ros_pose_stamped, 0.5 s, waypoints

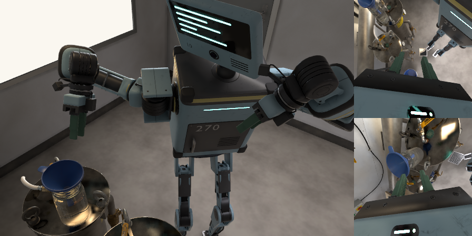R 252 -504 265, 45 -18 -88, -84 26 -48, 36. L 399 -36 375, -29 -47 -84, -54 80 -26, 45. Camera 952 -318 854, -78 13 -61, 14 99 3
right_pose: {position: {x: 0.2520, y: -0.5039, z: 0.2651}, orientation: {x: -0.570, y: 0.783, z: -0.210, w: 0.134}}
right_gripper: {position: 0.0356}
left_pose: {position: {x: 0.3988, y: -0.0364, z: 0.3754}, orientation: {x: 0.248, y: -0.925, z: 0.195, w: 0.210}}
left_gripper: {position: 0.0453}

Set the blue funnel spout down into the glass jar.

right_pose: {position: {x: 0.2131, y: -0.4892, z: 0.2912}, orientation: {x: -0.570, y: 0.783, z: -0.208, w: 0.134}}
left_pose: {position: {x: 0.3989, y: -0.0367, z: 0.3754}, orientation: {x: 0.248, y: -0.925, z: 0.195, w: 0.210}}
